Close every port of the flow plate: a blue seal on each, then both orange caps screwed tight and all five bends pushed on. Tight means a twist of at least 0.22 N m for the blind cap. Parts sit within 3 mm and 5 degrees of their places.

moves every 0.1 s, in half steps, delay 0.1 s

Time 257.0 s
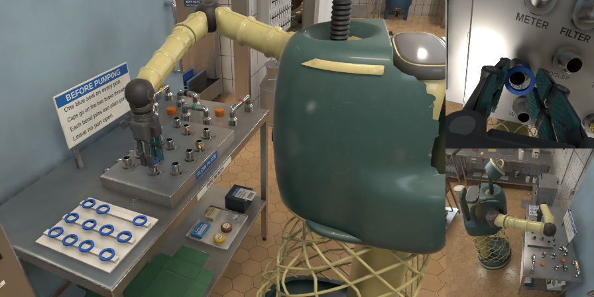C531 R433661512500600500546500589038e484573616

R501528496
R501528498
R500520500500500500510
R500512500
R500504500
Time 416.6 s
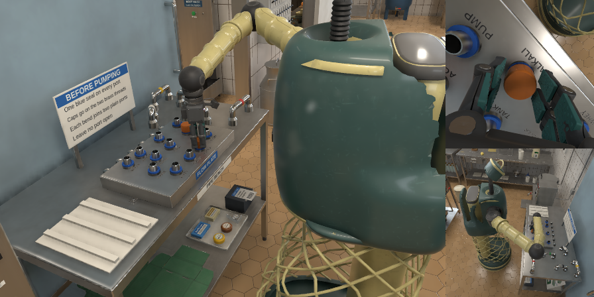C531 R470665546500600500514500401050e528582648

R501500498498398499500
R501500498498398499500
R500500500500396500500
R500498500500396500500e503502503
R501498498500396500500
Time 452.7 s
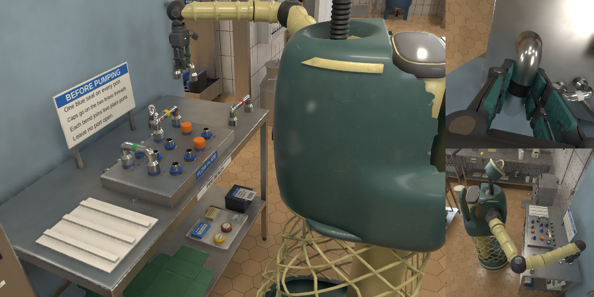C531 R447628664499600500457500409027e567582657

R504464401501470498500
R504484388500468500500
R507496385498466499500
R509496386498466499500
R508498388498466499500
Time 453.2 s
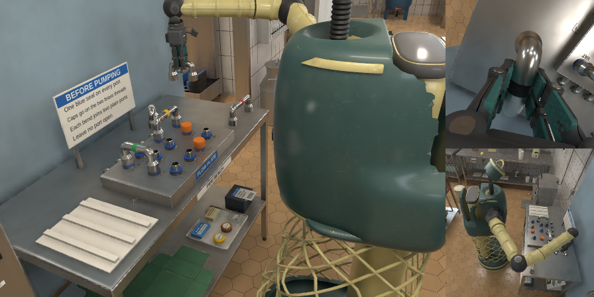C531 R449624639500600501483501402027e567580657

R510498390498466499500
R511498393498466499500e480500498
R509498392498466499500e474496496
R508498390498466499500
R507494385498466499500
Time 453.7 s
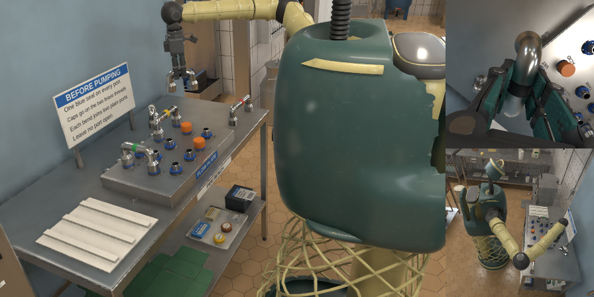C531 R451625611500600501514501401027e562579656

R507494383498464499500
R508496388498466499500
R510498388498466499500e448486487
R509496386498466499500
R509496386498466499500
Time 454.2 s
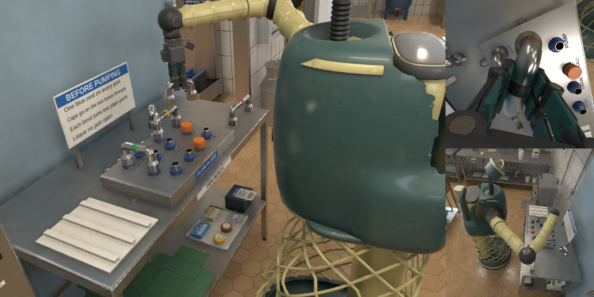C531 R453624581500600500544500410027e550574653

R508496388500466500500
R508498388500466500500
R508496388498466499500e424480467
R508496388498466499500e421484464
R509496386498466499500
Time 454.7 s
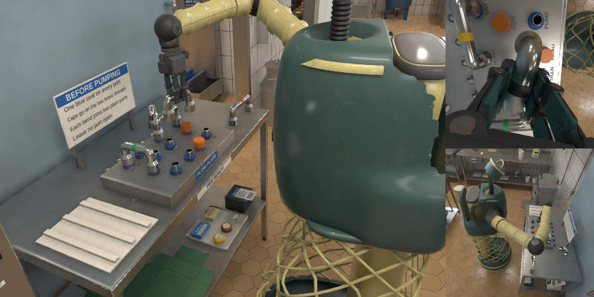C531 R454624552500600501570500428027e532567646

R509498384498464499500
R510500390498466499500
R508520402498470499500e423494450
R507544421498476499500e431514459
R505572454498486499500e451530475
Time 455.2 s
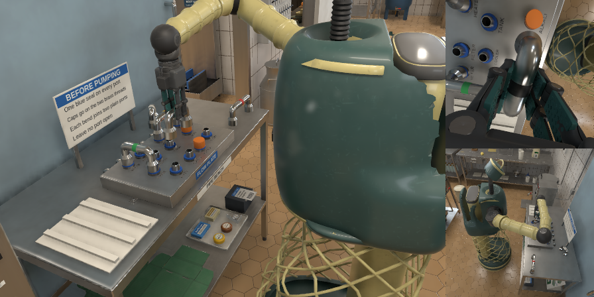C531 R456629522501600501588500453027e506563631

R503586482e473540494
R501572496499498502500e485540502
R502546499e491526502
R502522499500500500500e496510499
R501504498
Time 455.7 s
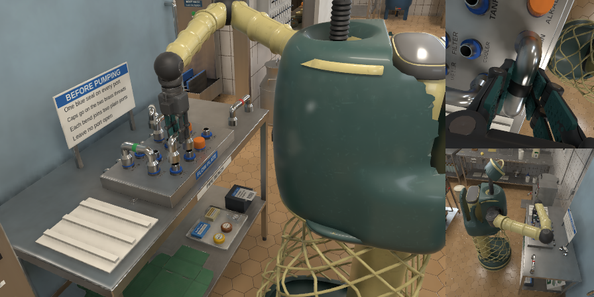C531 R456645520500600500590500456027e501571630

hold
hold
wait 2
R502502501
R501508502
R502514501
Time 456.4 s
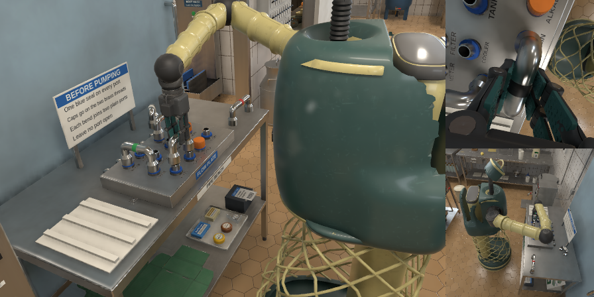C531 R457646520500600500590500456027e501571630

R502518501
R501520498
R501518498
R501516498
R500514500
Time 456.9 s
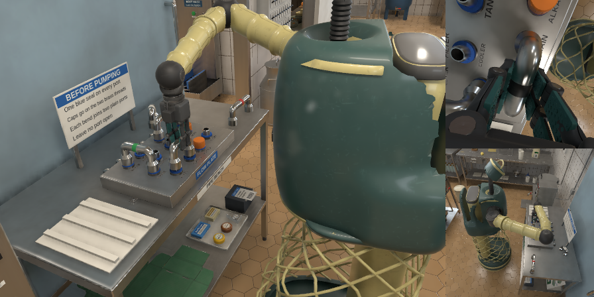C531 R457652520500600500590500456027e500573630

R500510500
R500508500
hold
hold
R500502500
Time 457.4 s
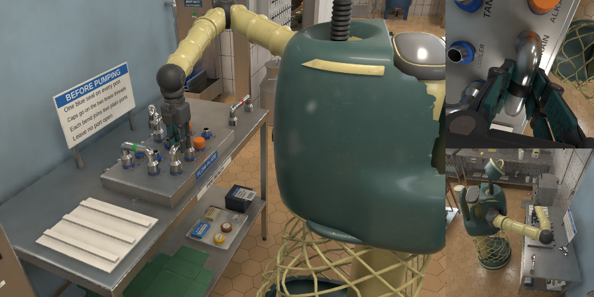C531 R457653520500600500590500456027e500574630

R500500500500500500519
hold
hold
hold
hold
hold
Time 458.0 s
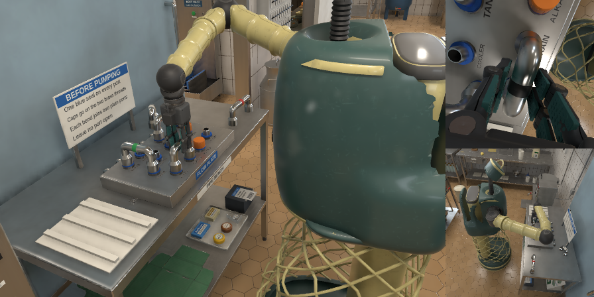C531 R457654520500600500590500456044e500574630

hold
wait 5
R500484500
R501464502e510490507
R508438515
R516424532498500499504
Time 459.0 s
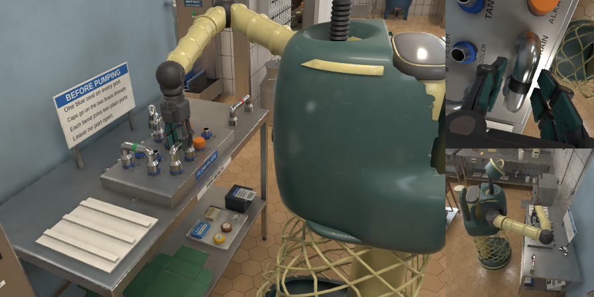C531 R457650521500600500590500456046e501573631

R530444561500502500500
R540474585
R546492599501502498500e612524566
R545498601e617534564
R546502599501502498500e621532557
